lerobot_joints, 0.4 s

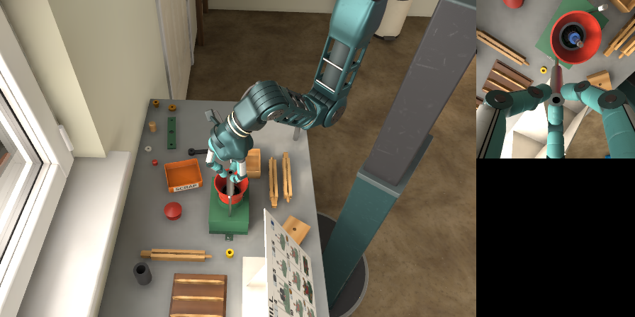R joints -79 0 131 -24 -97 -152, 185 298 280, 0 1 -100, -76 -65 -1, 13, tips 0 -14 152, 14 8 152, -13 8 152. Torso joints 831. Base. Camera -158 759 1042, 36 -52 -78, -80 -60 3
{"j1.pos": -78.6, "j2.pos": -0.1, "j3.pos": 131.5, "j4.pos": -23.5, "j5.pos": -96.5, "j6.pos": -151.8, "grip.pos": 9, "thumb_x.pos": 0.0, "thumb_y.pos": -14.1, "thumb_z.pos": 152.0, "index_x.pos": 13.5, "index_y.pos": 7.8, "index_z.pos": 151.6, "middle_x.pos": -13.0, "middle_y.pos": 7.5, "middle_z.pos": 152.0, "t1.pos": 830.5, "forward.pos": 0.0, "left.pos": 0.0, "turn_left.pos": 0.0}

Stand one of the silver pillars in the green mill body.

{"j1.pos": -78.6, "j2.pos": -1.6, "j3.pos": 129.0, "j4.pos": -23.4, "j5.pos": -92.9, "j6.pos": -150.2, "grip.pos": 0, "thumb_x.pos": 0.0, "thumb_y.pos": -4.5, "thumb_z.pos": 147.2, "index_x.pos": 1.6, "index_y.pos": 0.9, "index_z.pos": 144.7, "middle_x.pos": -0.3, "middle_y.pos": -0.3, "middle_z.pos": 145.0, "t1.pos": 830.5, "forward.pos": 0.0, "left.pos": 0.0, "turn_left.pos": 0.0}
